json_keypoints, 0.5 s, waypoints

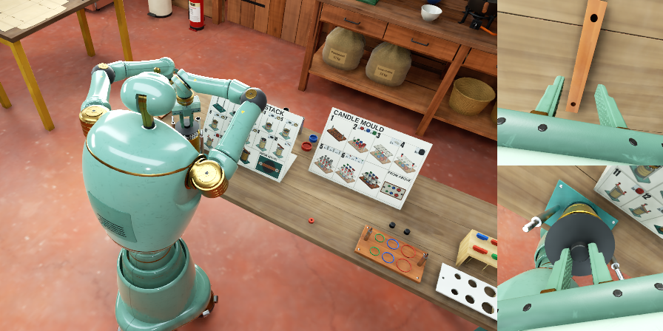R 370 59 213, 0 -1 -100, 71 -70 1, 25. L 594 335 55, 1 1 -100, -7 -100 -1, 46. Base. Camera -584 -692 1290, 61 29 -74, 49 -87 7
{"right": {"points": [369.9, 59.9, 333.3, 354.3, 74.9, 213.2, 386.4, 43.5, 213.5]}, "left": {"points": [593.1, 334.5, 174.7, 592.0, 302.7, 54.4, 596.7, 368.2, 55.0]}, "base": [0.0, 0.0, 0.000]}

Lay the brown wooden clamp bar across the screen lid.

{"right": {"points": [368.3, 59.5, 319.0, 361.5, 66.2, 199.0, 375.8, 52.2, 199.0]}, "left": {"points": [593.4, 334.9, 164.3, 592.6, 303.0, 44.1, 596.7, 368.6, 44.6]}}
